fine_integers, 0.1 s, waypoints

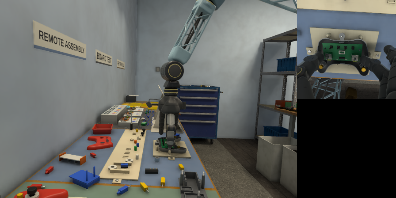R 476 -409 852, 1 2 -100, -29 -96 -3, 86, tips 0 -67 176, 30 95 176, 0 43 175, -30 95 176. Camera 775 347 1103, -26 -96 -11, -97 26 3
47569,-40881,85160,-30823,4592,-104,8646,0,-6711,17647,3034,9488,17592,0,4265,17540,-3034,9485,17593

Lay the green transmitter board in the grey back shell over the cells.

47758,-40609,85128,-30851,4598,-109,9812,0,-7365,17558,3034,10887,16893,0,4783,17797,-3034,10836,16892
